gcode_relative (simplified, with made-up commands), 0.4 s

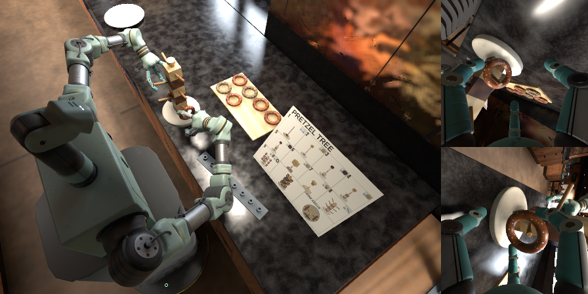R 415 289 972, -24 83 -50, 45 56 70, 92, tips 0 -61 147, 45 22 147, -46 22 147. L 418 537 989, 21 -66 -72, 15 75 -64, 113, tips 0 64 147, 56 -32 147, -56 -32 147. Base. Camera 174 -362 1888, 27 42 -87, 84 -54 1

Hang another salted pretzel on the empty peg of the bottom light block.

T1 G91 G1 X0.4 Y8.4 Z-9.1 A0.2 B-0.1 C-0.4 S77.0
T2 G91 G1 X0.0 Y0.0 Z0.0 A0.0 B0.0 C0.0 S112.2
